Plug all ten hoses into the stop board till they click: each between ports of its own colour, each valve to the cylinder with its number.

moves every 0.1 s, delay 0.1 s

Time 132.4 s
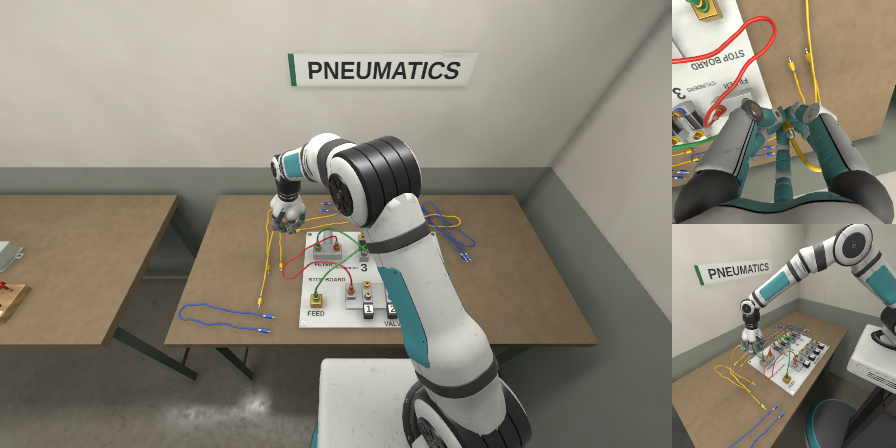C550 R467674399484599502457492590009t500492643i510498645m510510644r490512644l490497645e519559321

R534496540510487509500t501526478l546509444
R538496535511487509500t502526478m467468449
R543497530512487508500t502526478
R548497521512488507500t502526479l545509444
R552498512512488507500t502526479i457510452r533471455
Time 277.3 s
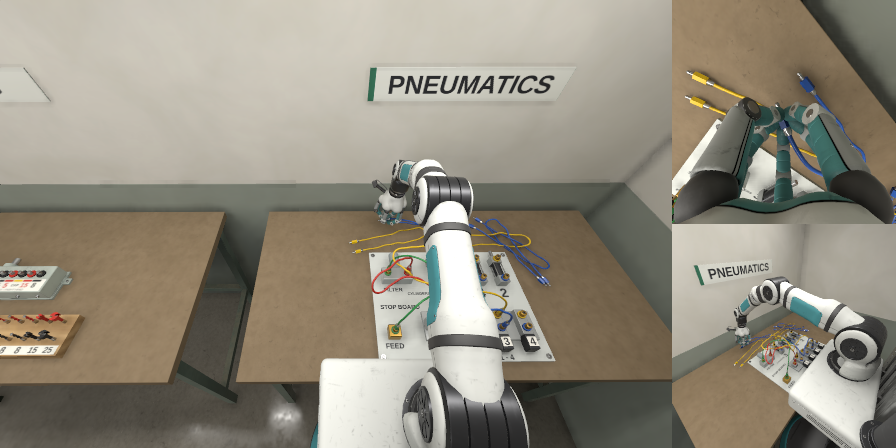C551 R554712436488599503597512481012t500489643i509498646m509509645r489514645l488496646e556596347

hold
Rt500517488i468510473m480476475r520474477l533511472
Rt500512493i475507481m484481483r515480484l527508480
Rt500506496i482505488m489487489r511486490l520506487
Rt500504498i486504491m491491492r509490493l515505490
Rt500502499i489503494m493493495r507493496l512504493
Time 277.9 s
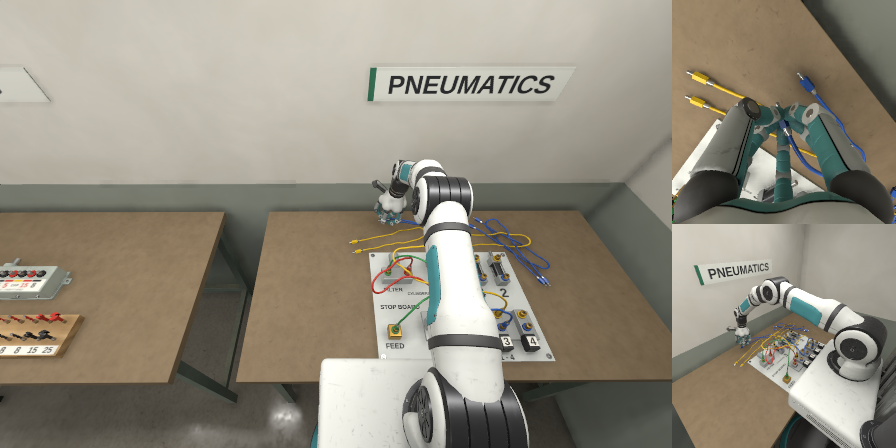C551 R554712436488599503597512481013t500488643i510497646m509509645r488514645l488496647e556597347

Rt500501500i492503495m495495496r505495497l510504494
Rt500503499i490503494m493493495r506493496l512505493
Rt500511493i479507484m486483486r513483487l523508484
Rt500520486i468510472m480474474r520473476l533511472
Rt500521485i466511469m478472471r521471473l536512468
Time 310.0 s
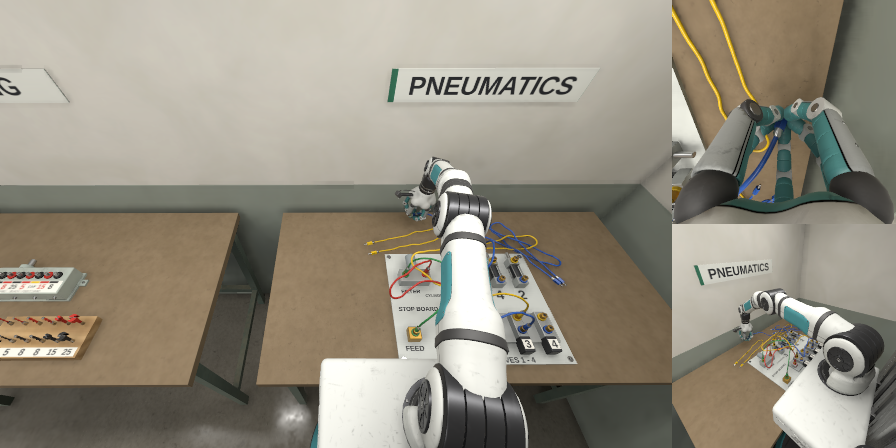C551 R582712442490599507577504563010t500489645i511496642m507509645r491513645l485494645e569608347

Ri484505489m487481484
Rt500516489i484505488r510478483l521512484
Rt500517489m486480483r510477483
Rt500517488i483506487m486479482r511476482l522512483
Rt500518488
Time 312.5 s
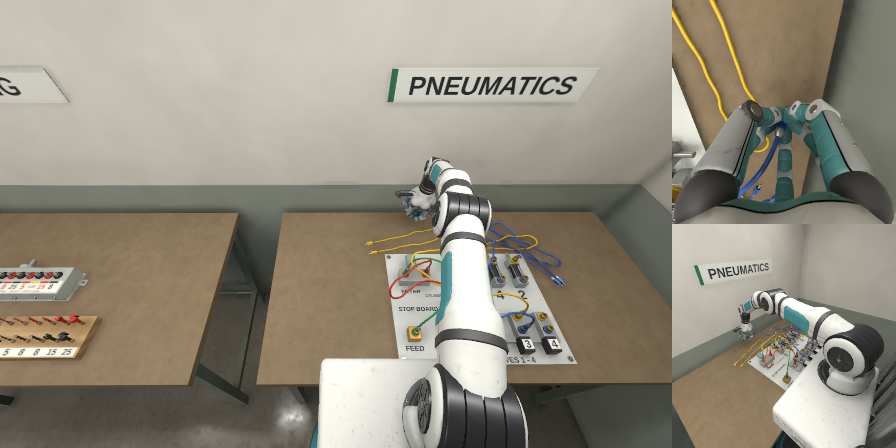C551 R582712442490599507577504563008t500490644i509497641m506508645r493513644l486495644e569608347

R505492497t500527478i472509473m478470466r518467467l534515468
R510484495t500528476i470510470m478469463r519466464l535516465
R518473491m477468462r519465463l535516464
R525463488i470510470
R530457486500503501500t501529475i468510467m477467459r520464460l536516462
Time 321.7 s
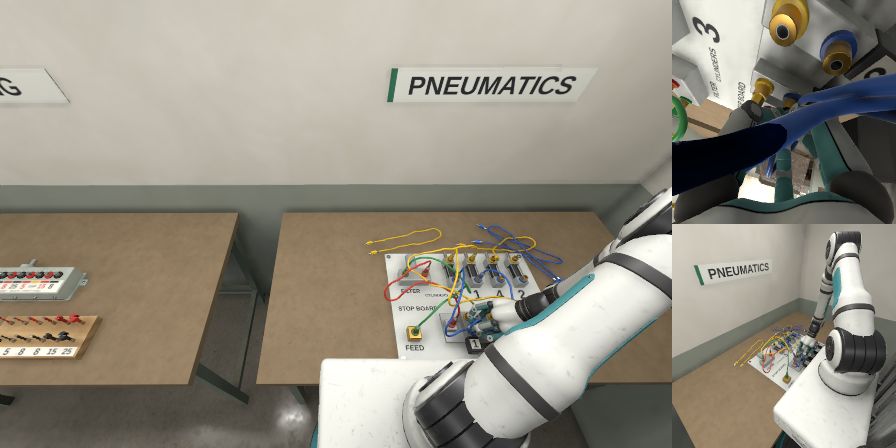C550 R608710327450586507458483411005t500491644i506499639m503508643r492511644l489491643e608561301

hold
hold
hold
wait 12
R499498499
R499494499
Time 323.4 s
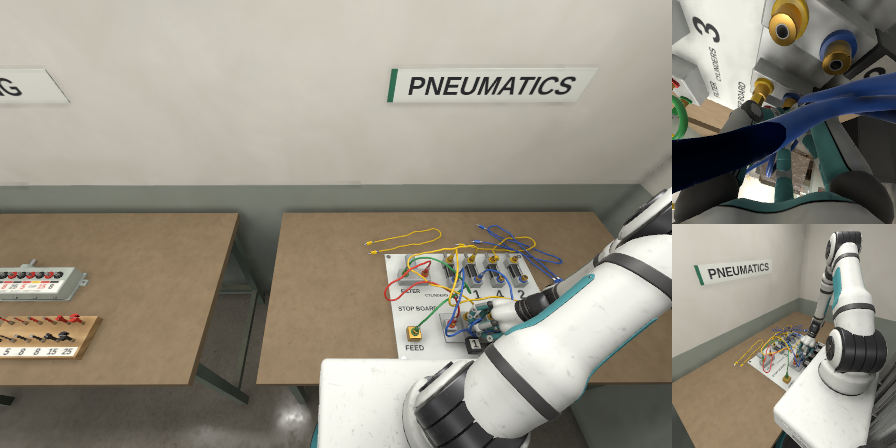C550 R608710327450586507458483411005t500491644i506499639m503508643r492511644l489491643e608562301

R499490499
R499486499
R499478500
R499471499
R499467498
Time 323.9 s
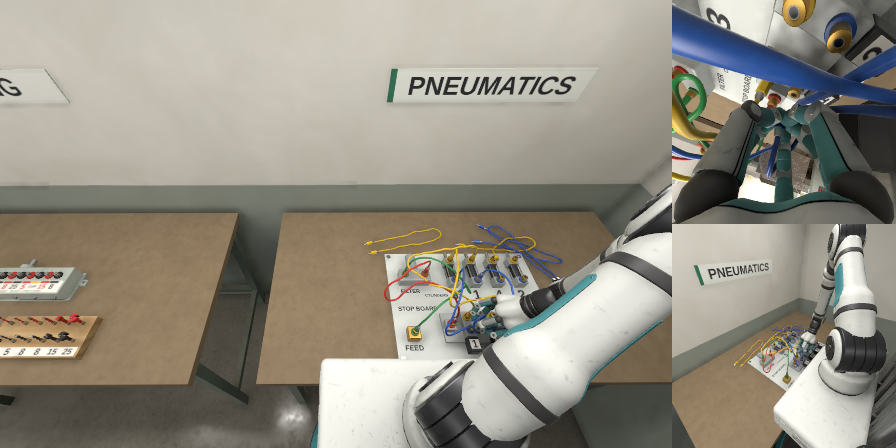C550 R608701327450586507458483411005t500491644i506499639m503508643r492511644l489491643e604557298

R499466496
R498466492
R497468489
R497470487
R497473487
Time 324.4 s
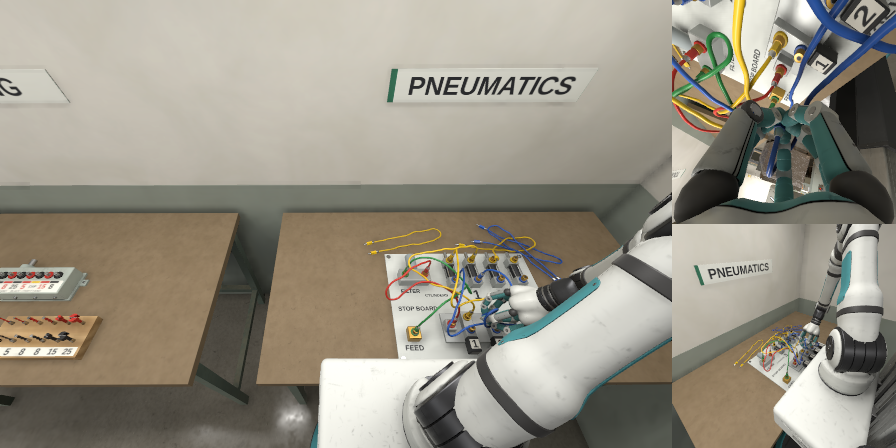C550 R608682323450586507458483411005t500491644i506499639m503508643r492511644l489491643e592542288

R498480490
R498488493
R499494496
hold
hold
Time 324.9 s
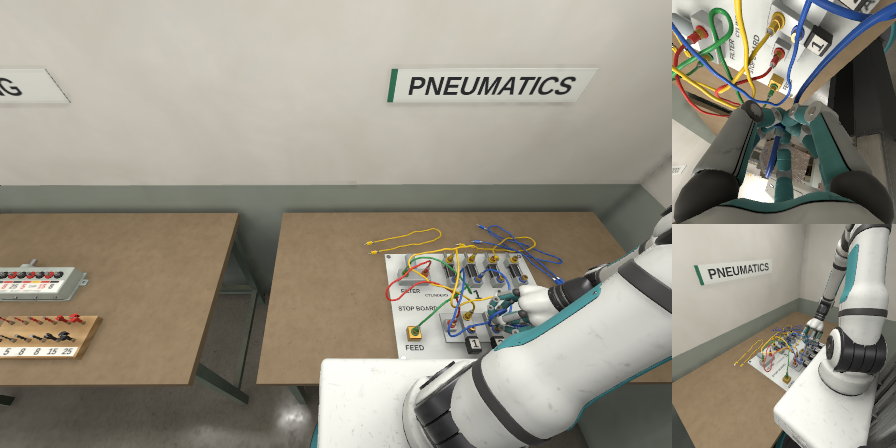C550 R607675320450586507458483411005t500491644i506499639m503508643r492511644l489491643e588539284

hold
hold
R500505500
R501513500
R501523499
R501530499
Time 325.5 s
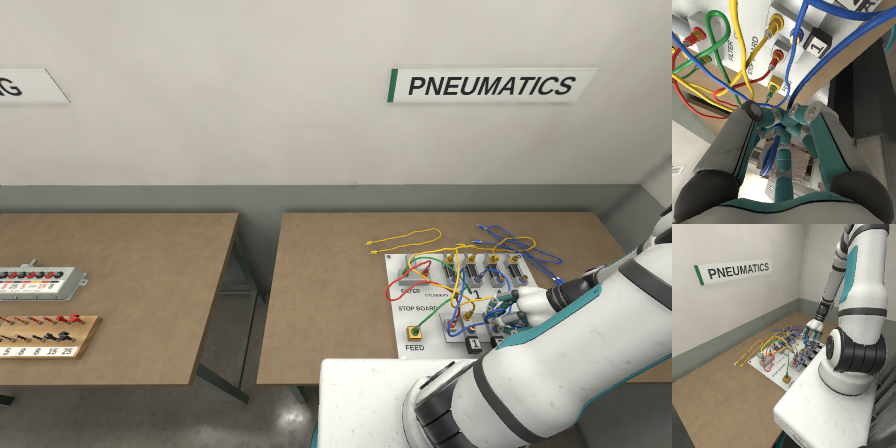C550 R607678320450586507458483411005t500491644i506499639m503508643r492511644l489491643e590540286

R502533499
R502534499
R501534499
R501533499499500499500
R501528499
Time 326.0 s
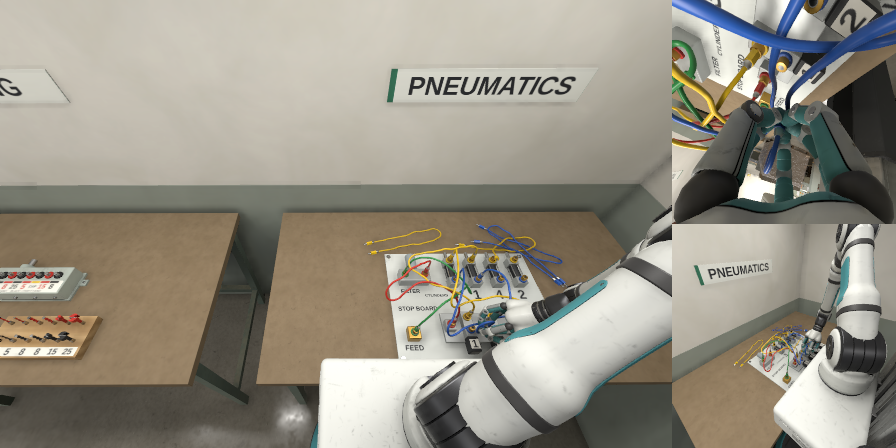C550 R608697319449586507458483411005t500491644i506499639m503508643r492511644l489491643e602551292

R501522500
R500516502
R499510505
R499504508
R499499510
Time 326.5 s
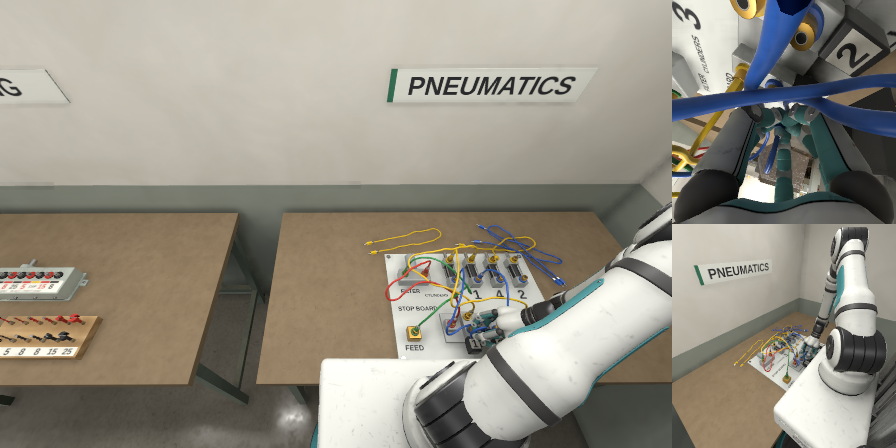C550 R609708321450586506458482411005t500491644i506499639m503508643r492511644l489491643e608560297

R499495508
R499493505
R499494506
R499496507
R500498506
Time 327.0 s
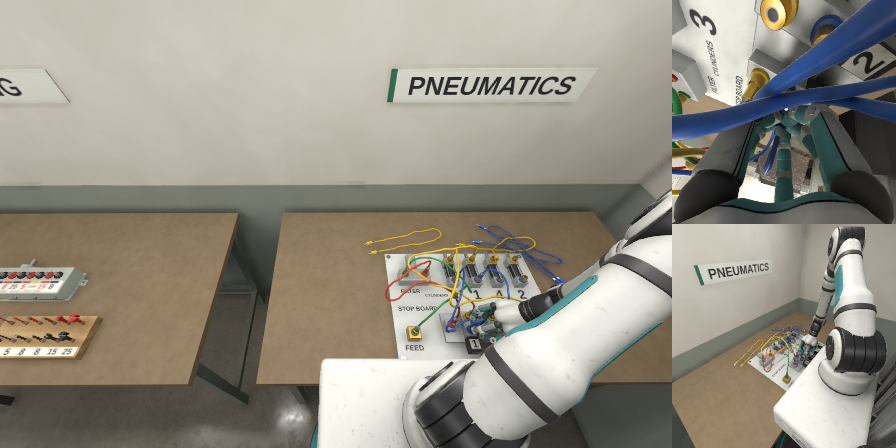C550 R609707325450587506458482411005t500491644i506499639m503508643r492511644l489491643e606559299

R500499504
hold
hold
hold
hold
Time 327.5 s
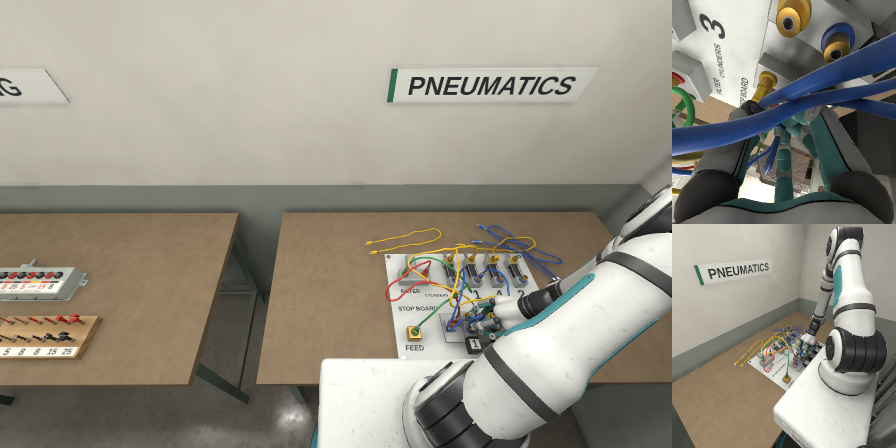C550 R609706327450587506458482411005t500491644i506499639m503508643r492511644l489491643e606559300

hold
hold
R502499499500500498500
R504499498499500496500
R502499498499500497500
R501500499
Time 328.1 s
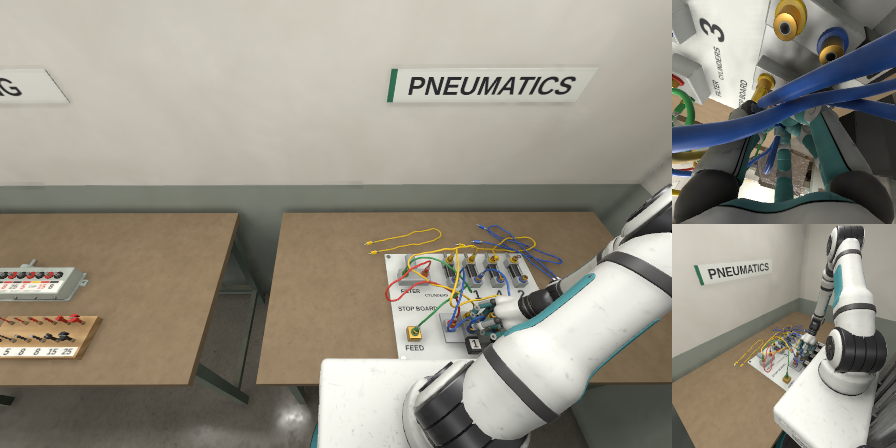C550 R610706327453588505458483411005t500491644i506499639m503508643r492511644l489491643e605558300

R500502499
R500503499
R500504500
R499504500
R498503499
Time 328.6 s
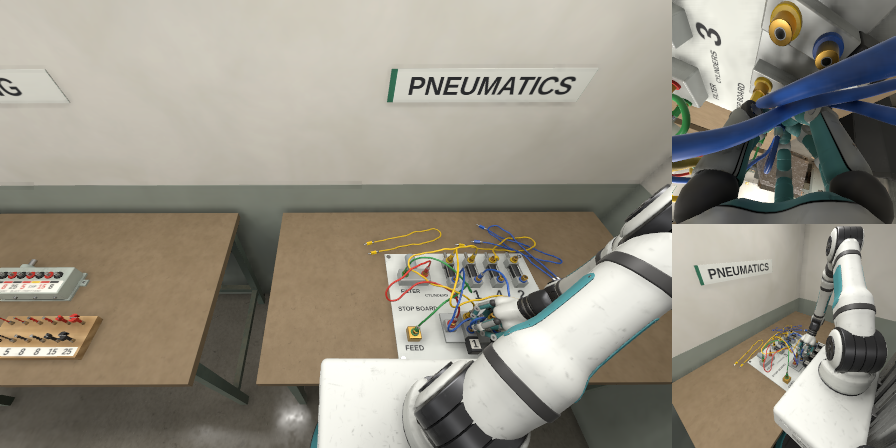C550 R610708327454588505457483411005t500491644i506499639m503508643r492511644l489491643e606559300

R498503499
R498504499
hold
hold
R498499499
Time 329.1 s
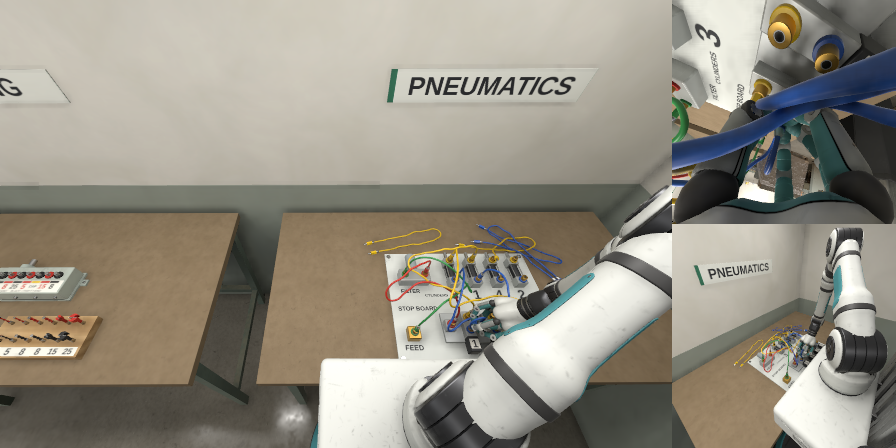C550 R610708327453588505457483411005t500491644i506499639m503508643r492511644l489491643e606560300

R498495499500500499500
R500495499
R503497499
R503501500
R501504500
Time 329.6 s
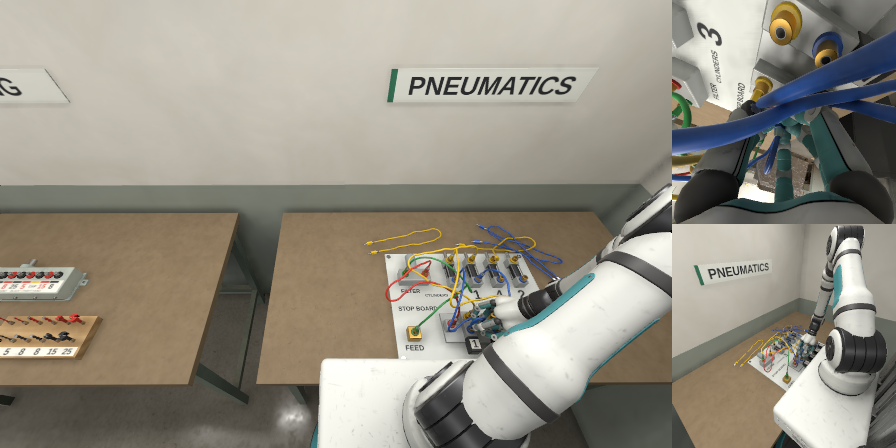C550 R611707327454589505457483411005t500491644i506499639m503508643r492511644l489491643e605558300

R499506499
R498506499
hold
R497504500
hold
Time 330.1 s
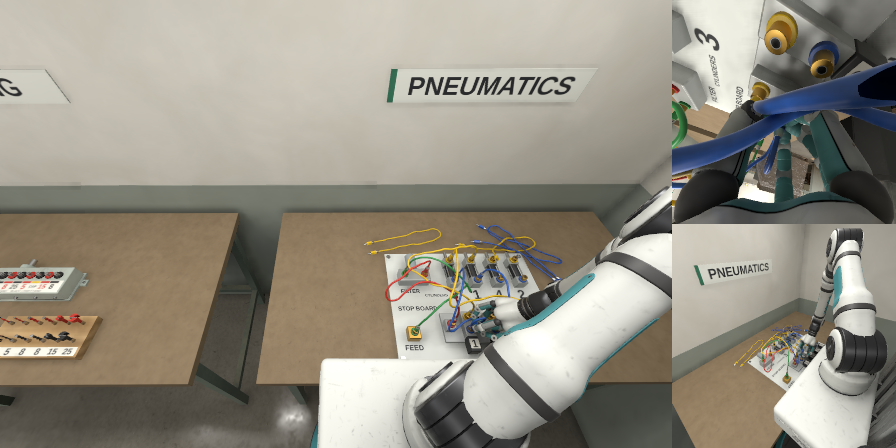C550 R611709327454589506457484411005t500491644i506499639m503508643r492511644l489491643e606560301

hold
R499503500
R500503499
R500502499
R500502500
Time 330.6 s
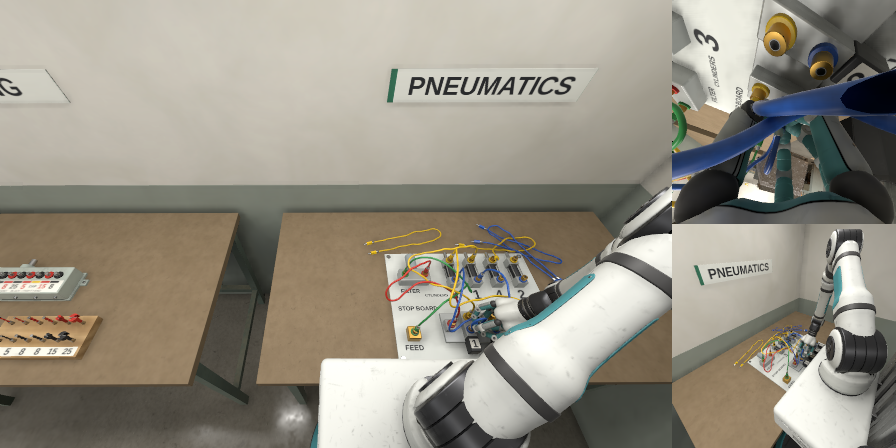C550 R612709327454589505457483411005t500491644i506499639m503508643r492511644l489491643e607560300

hold
hold
hold
R497502500500500492500
R494501500500500484500
R493502499500500480500
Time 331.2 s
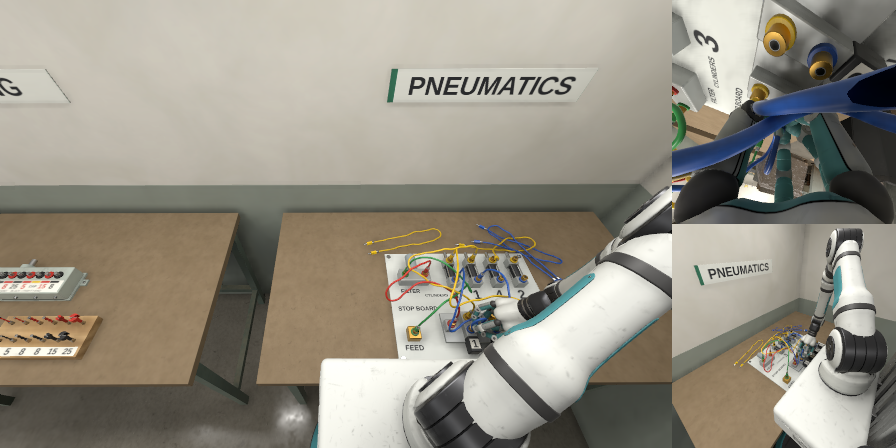C550 R611709327458590505457485411005t500491644i506499639m503508643r492511644l489491643e605559300

R493503499500500482500
R495506500500500489500
R497509500
R498512499500500499500
R497514500
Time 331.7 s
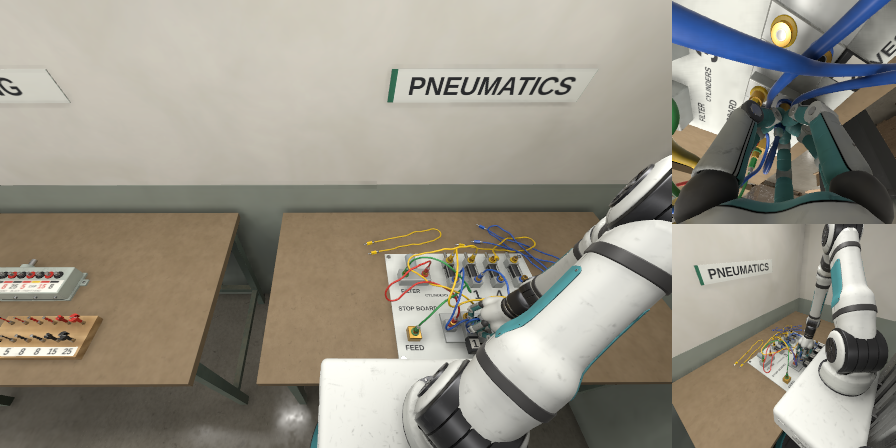C550 R610710327481598506454496411005t500491644i506499639m503508642r492511644l489491643e597552302

R497515500
R497517500
R497518500
R497519501
hold
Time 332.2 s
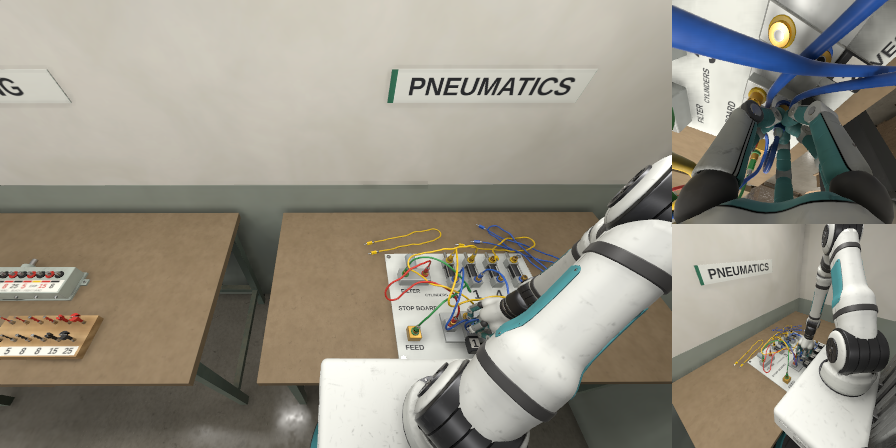C550 R611711327481598506454497411005t500491644i506498639m502508642r491511643l489491643e598553303

hold
hold
R497511500
R498503500
R499500499
R499498499
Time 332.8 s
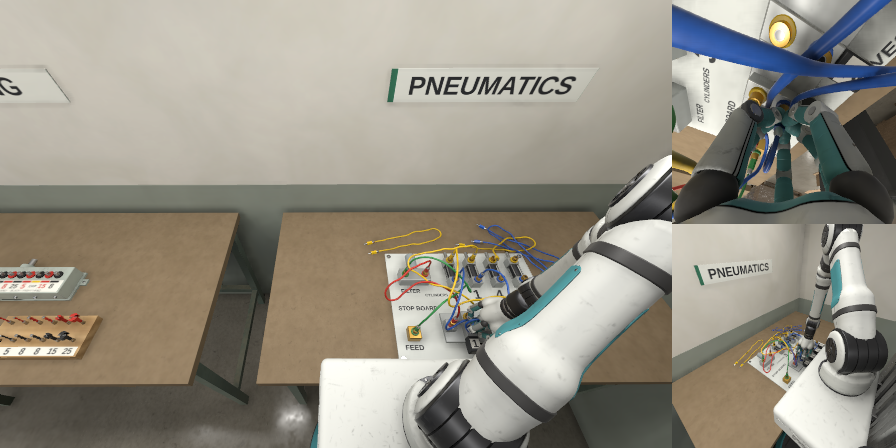C550 R610710327481598505454496411005t500491644i506498639m502508642r492511643l489491643e597552302

R499497499
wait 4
R499499499t500530474i470509469m479467461r524467461l536519461
Rt500516488i483505487m488479482r516478481l524513481
Rt500496500i506498503m504501500r501498499l501504499
R499500499t500486503i516494507m511511504r494508503l490500503
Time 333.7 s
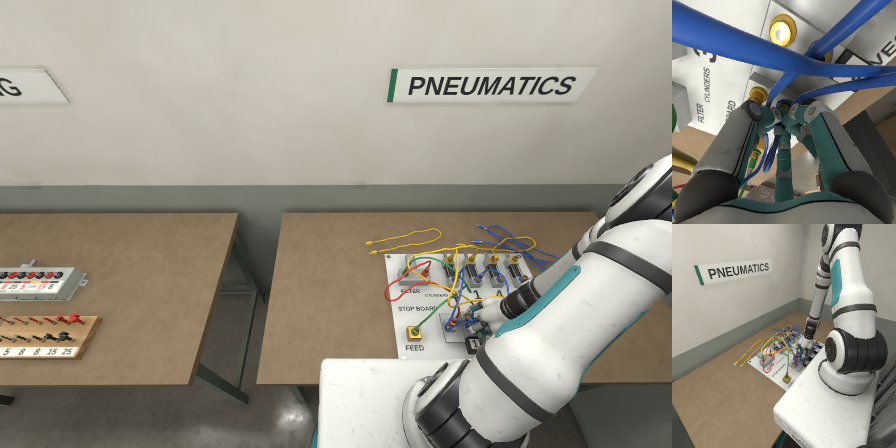C550 R610710326481598506454496411006t500490644i506498640m503508643r492511644l489490644e597552301

Rt500485503m512513504r493509503l488500503
Rt500490502i515495506m512513504r493509503l488501503
Ri510496503m510510503r493508503l494502501
R500498500i508497502m509507502r493506502
R502491499t500494500i509497501m507506501r491508501l494501500
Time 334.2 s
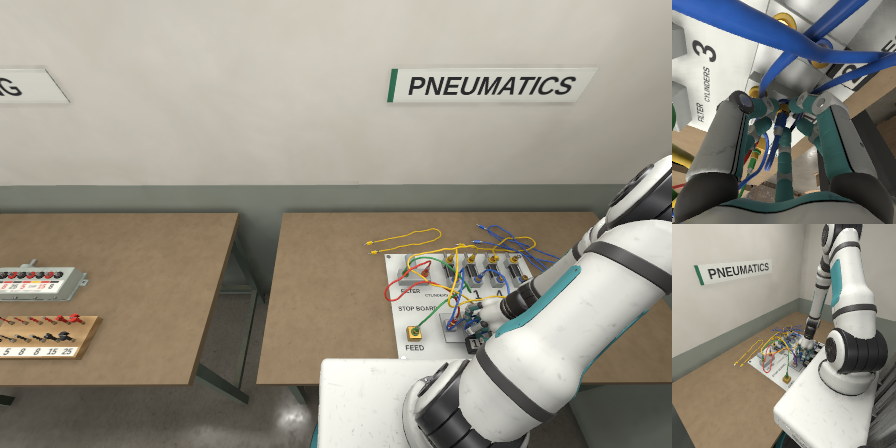C550 R610710326481598506454496411033t500477646i523493647m516522647r487520646l477492646e597552301

R504483498t500490500i513496501m502504500r490511501l491498500
R509473497t500488500i513496500m500502499r491511500l492497500
R514465497t500490500i511497500l495498500
R519462496i501500499r501500499
R521463495i496501500r504496500
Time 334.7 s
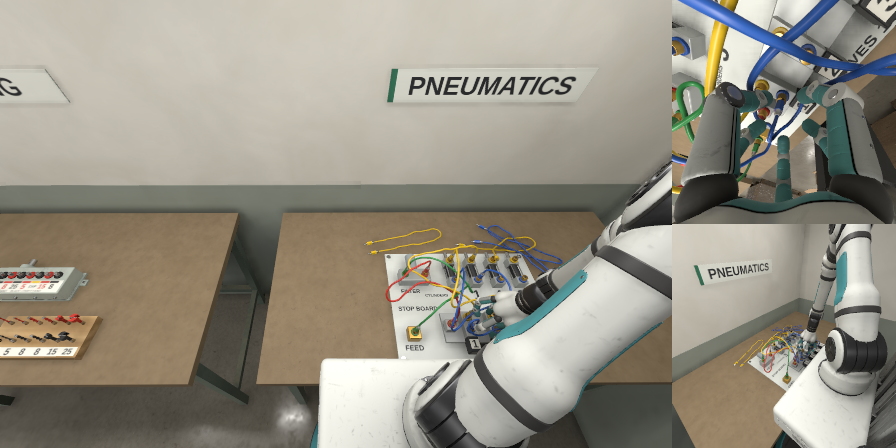C550 R615697326481598506454497411056t500464646i537488647m519526647r476532647l469490646e592545295

R520465496t500502500i494502499
R517467496t500504500r503496500
R513473497t500504500i497501500
R508482498
R503491500
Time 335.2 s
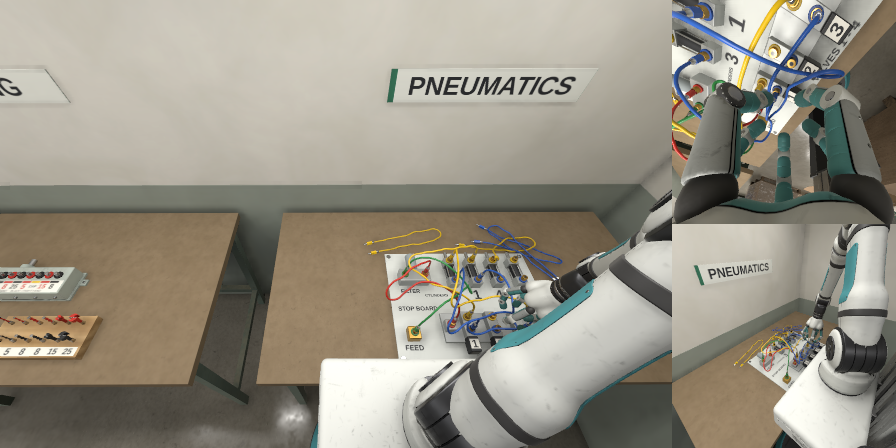C550 R625679324481598506454497411050t500466646i532490647m519526646r481527647l469490646e585538285

hold
hold
hold
R496491504t500503500i496501500m498498500r502497500l503501500
R491481510t500506500i493502500m496495500r504494500l507502500
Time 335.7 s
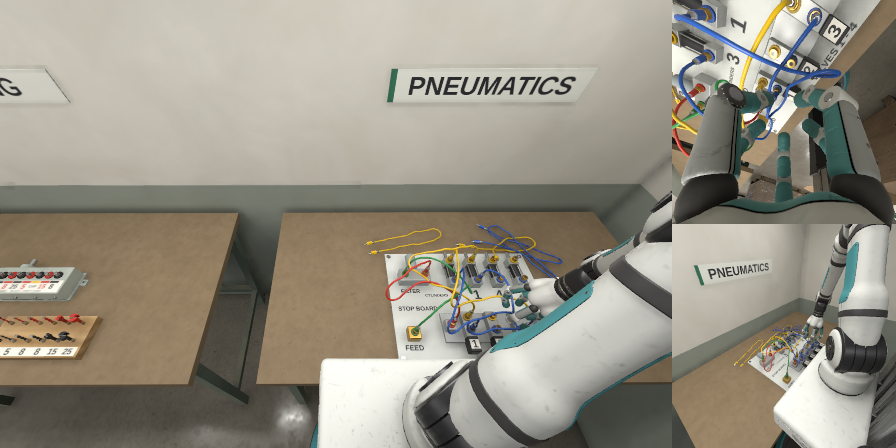C550 R625678324481598506454496411050t500467646i531490647m519526646r481526647l469490646e584537284

R481472520t500509500i490503500m494492500r506492500l510503500
R472469530500499500500t500511500i489503500m493491500r507491500l511503500
R464475537501493500500t500509501i494502500m497496500r504495500l505501500
R459485541502486499500t500504501i495502500m497496500r503495500l505501500
R456493542503479499500t500503499i494502498m497496498r503495498l505502498
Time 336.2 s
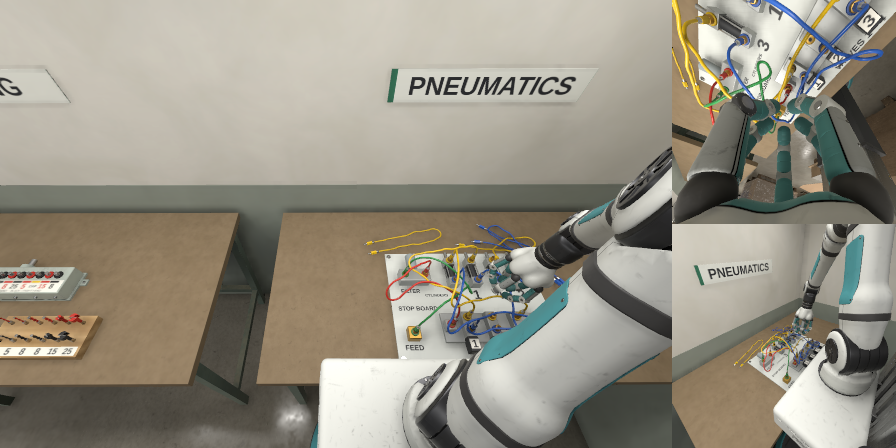C550 R611664339482598505461497408026t500480647i519494647m513518647r488517647l479493647e572532283

R456497542504473499500t500511494i483506491m489485492r511485491l517506492
R455500542505469498500t500501500i499500500m499498500r501500500l502501500
R455500543506465498500l498499502
R455500542506462499500
R456500542506460499500i504499501
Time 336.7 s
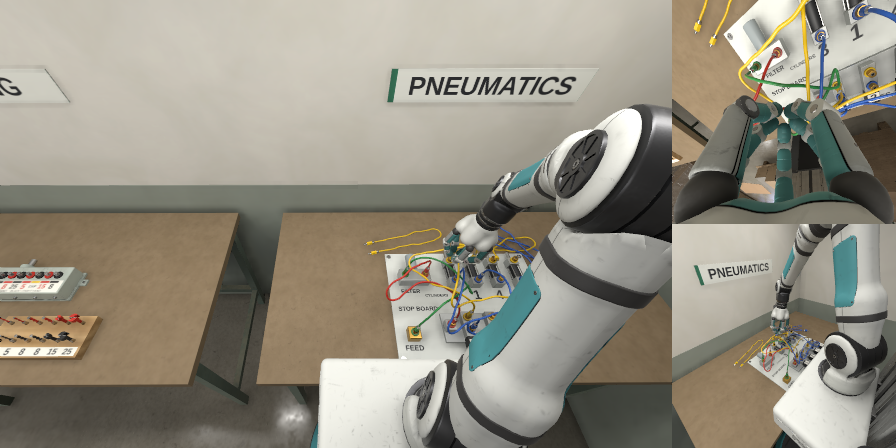C550 R586663363484599502518505402017t500483646i515495646m510513646r491513646l485495646e565533291

R456501542506459499500
R456502542505458499500
R457507542505458499500
R459514540505459499500
R466528535505460500500
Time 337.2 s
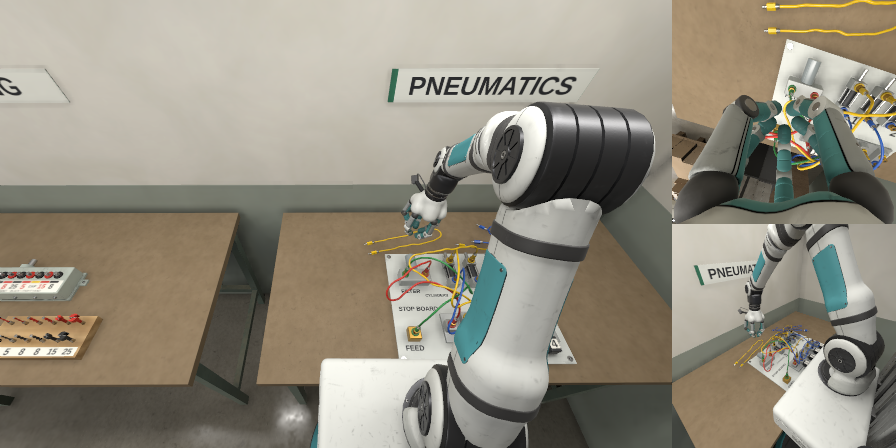C550 R562665387486599499582511444020t500482647i517494646m511514646r490515647l483494647e558539306

R475542530505462500500
R484552523504464500500
R489556517504467500500t500499500i502500500m501502500r499501500l498499500
R494557511503472501500t500495500i505498500m503504500r497504500l495498500
R497553506503478501500t500494500i506498500m504505500r496505500l494498500
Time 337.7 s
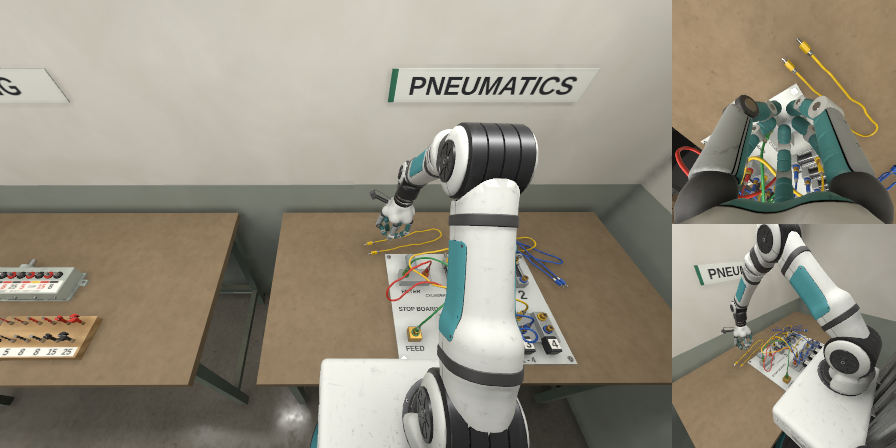C551 R550691400488599496599512510022t500481647i518494646m511515646r489515647l482494647e554556326

R499540503502485500500
R500524501502491500500
R500511500
R501503499
R501499499500500500500
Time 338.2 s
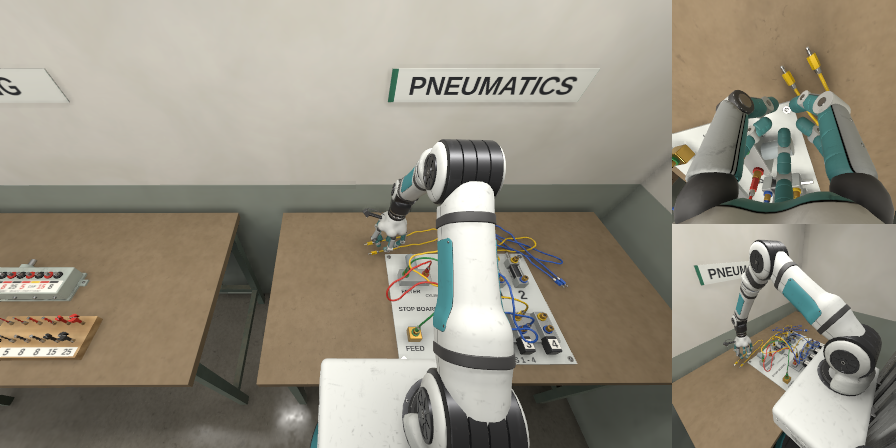C551 R549707402489599496595512530033t500476647i523492646m515519646r486520647l477492647e553569336

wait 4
R502499499
hold
hold
hold
R497506500
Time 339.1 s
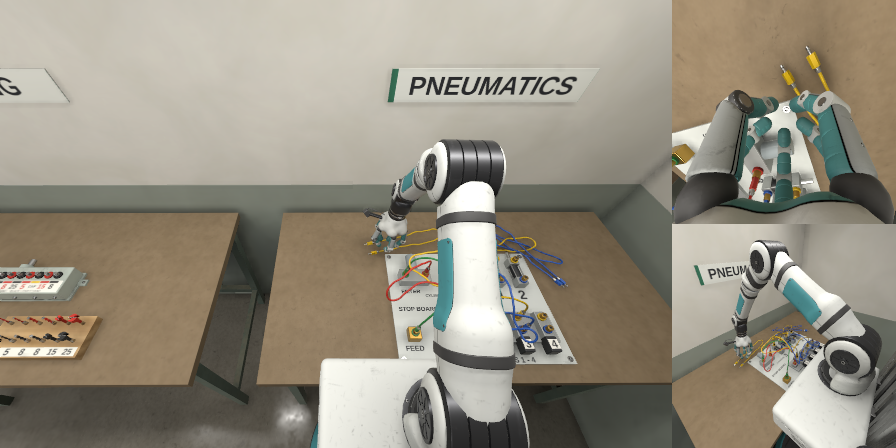C550 R549707402489599496595512530033t500475647i523492646m515520646r486520647l477492647e553569336

R492513502500501500500
R489519505500503500500
R487524506500503501500
R489526505501502501500
R492526503501502500500
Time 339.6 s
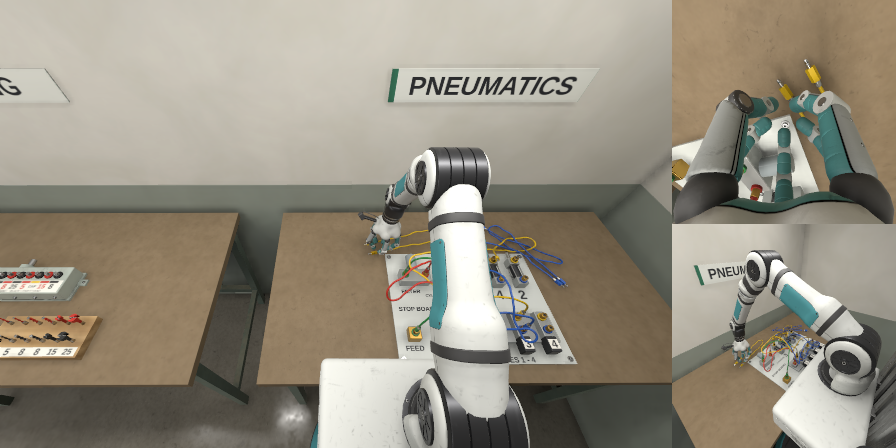C550 R544715404488599496595512528033t500475647i523492646m515520646r486520647l477492647e551576340

R495520500
R499513500
R501508499
R501506499
R501503499
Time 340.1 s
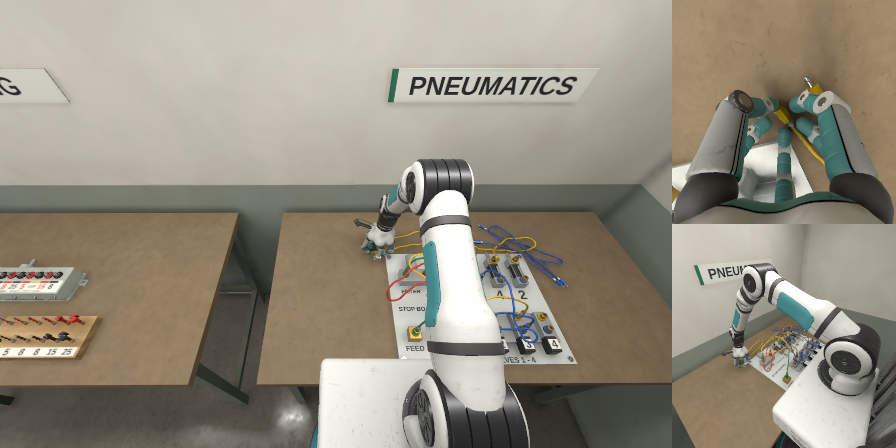C550 R542726405488599497596512526033t500475647i523492646m515520646r486520647l477492647e550584343

R501503499
Rt500503499i499500500m499499500r501499500l502501500
Rt500506499i496501500m497497500r503497500l505502500
hold
Rt500505500i496502500m498497501r502497501l505502500
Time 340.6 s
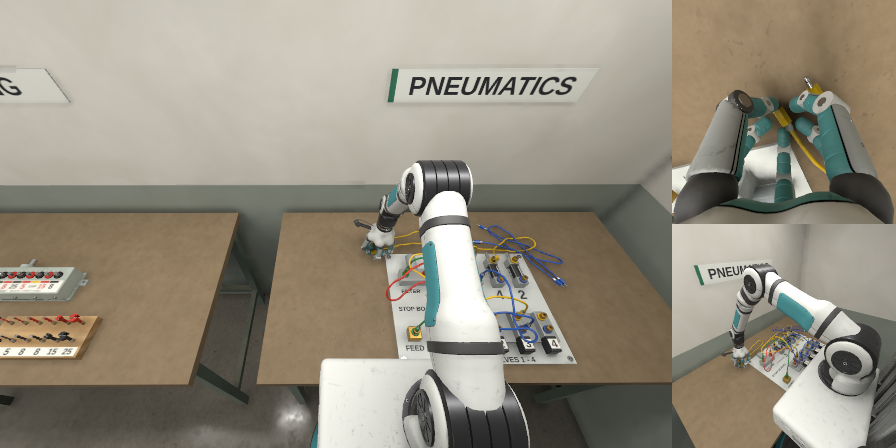C550 R542726406488599497596512526030t500476647i522493646m514518646r486518646l478493647e550584344

Rt500505500i496502500m498497501r502498501l505502500
Rt500505500i496502500m498497501r499501501l505502500
Rt500501499i495501500m497496500l506502499
Rt500501499i495501500m500501500r499502500l506502500
Ri495501500m501501500l501500500
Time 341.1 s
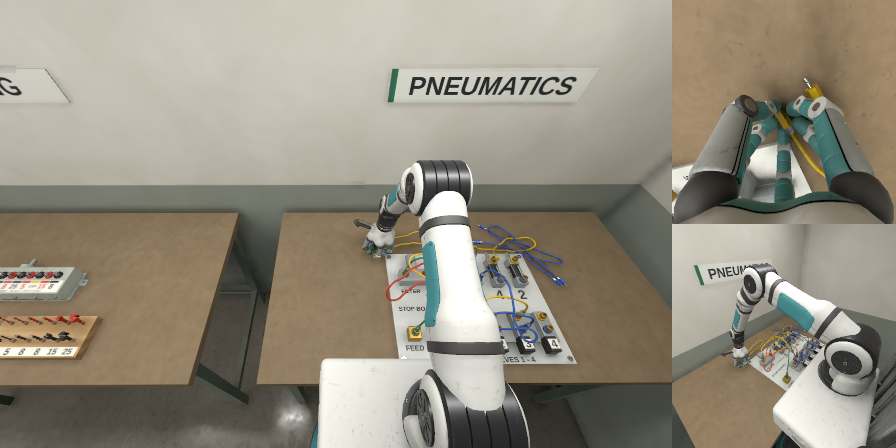C550 R542726406488599497596512526023t500480648i517495647m511515647r488516647l485495647e550584344

Ri495502500l501500499
Ri497501500
Rt500505498i495501497m497496498r502497499l508502497
Rt500508496i491503494m494492496r505493496l513504494
Rt500510495i488504492m492489494r507490494l516505492
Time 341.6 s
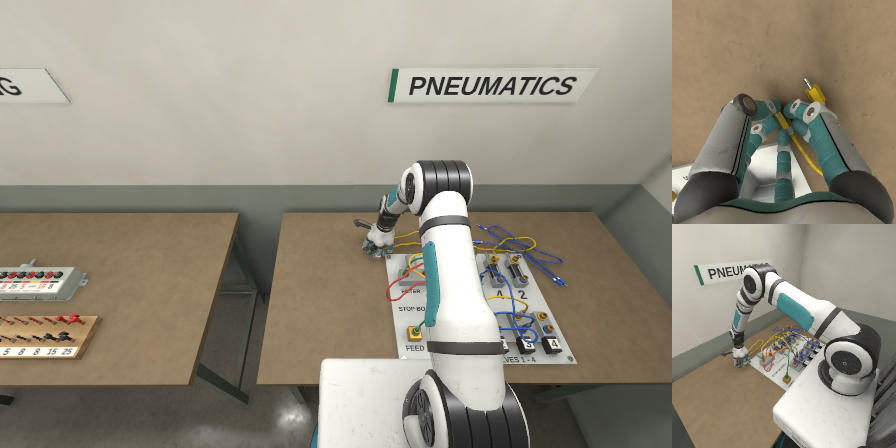C550 R542726406488599497596512526024t500480647i513496647m511515646r488517646l486496647e550584344

Rm493490494l515504492
R501499498i489503493
R502496498i490502494m493493495l515503492
R502493499
R501491499
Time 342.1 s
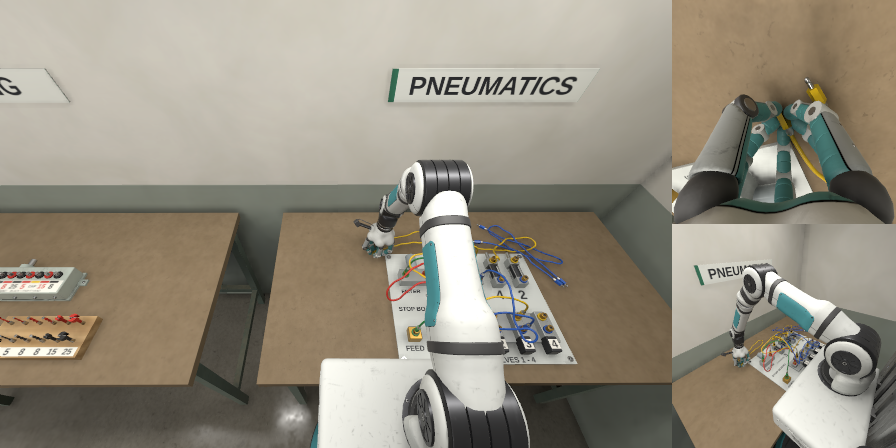C550 R542726405488599497596512526019t500482646i512497646m510512646r488515645l487497647e550584343

R500491499
R501492498i489502494m492493495r507492495
R501495499
Rl515503491
hold
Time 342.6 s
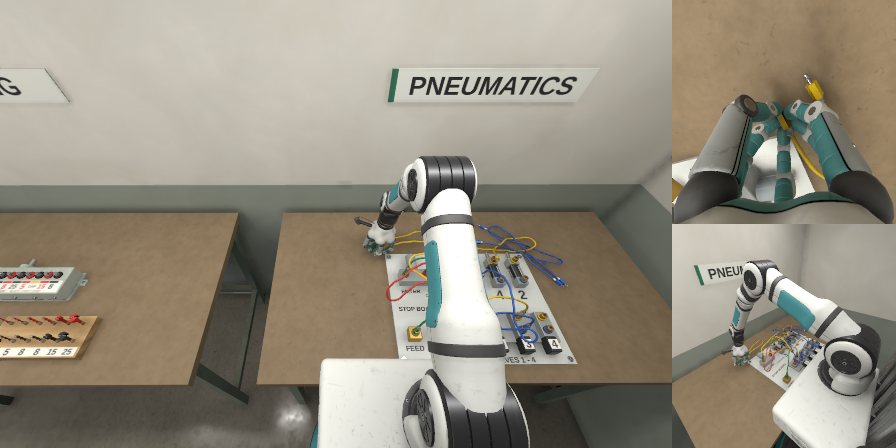C550 R542722405488599497596512526019t500483646i512497646m510512646r489515645l487497647e550581342

Rt500506497m491494495l516503491
Rt500509495i485503491m489491492r510489492l519504488
R501497499t500517490i475506482m482482483r516479484l530507478
R501496499t500524483i466509471m477474472r522472473l538510466
R501495499t500524484l538510466
R501494499r521478476
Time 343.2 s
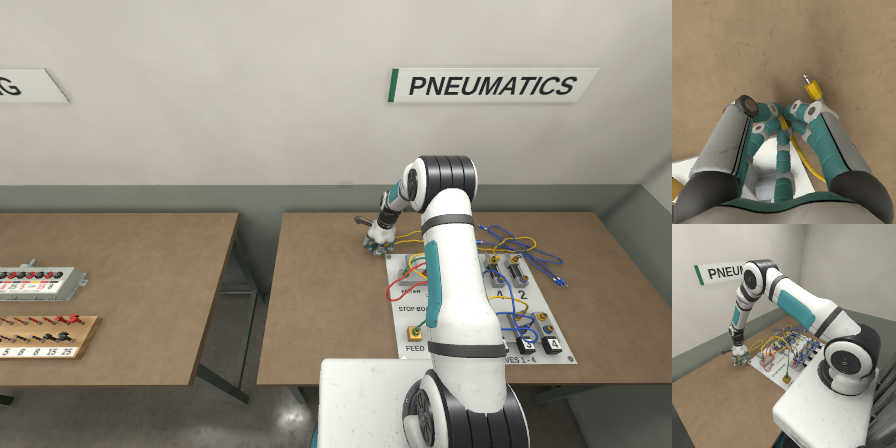C551 R542721405488599497596512526010t500490642i510497644m509510644r489510644l490497646e550580342

R501492499t500515489i470508474m478477474r522481479l534511468
R501489499r522482479
R500485499
R500483499i470507474m477477474
R501485499r523482478
